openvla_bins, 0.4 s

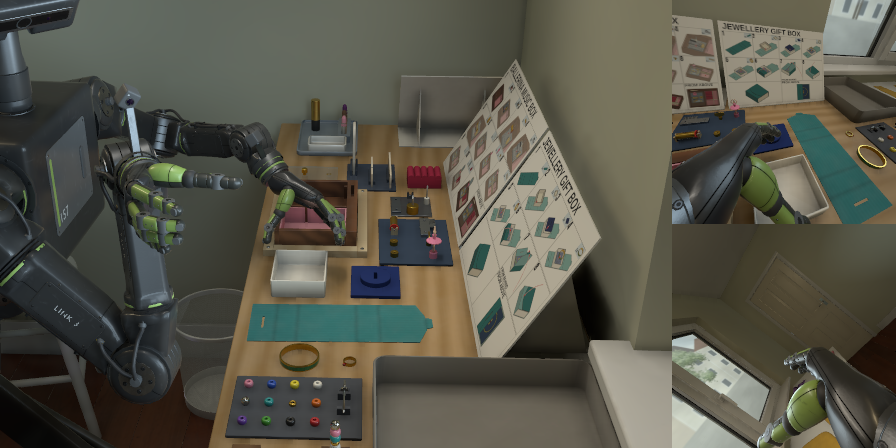R -152 -30 1055, 89 14 -43, -45 34 -82, 96, tips 15 -12 123, 21 106 124, 4 106 125, -13 107 122, -28 104 102. L -62 30 1697, -1 97 -24, -100 -1 3, 96, tips 15 18 119, 21 -114 119, 4 -115 119, -13 -118 115, -28 -114 95. Base. Camera 900, 0 -89 -46

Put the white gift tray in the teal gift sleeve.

128 128 128 128 128 128 255 128 128 128 128 128 128 128 128 128 128 128 128 128 128 128 128 131 132 129 128 129 255 128 131 127 128 127 128 128 126 128 128 128 128 128 128 128 128 128 128
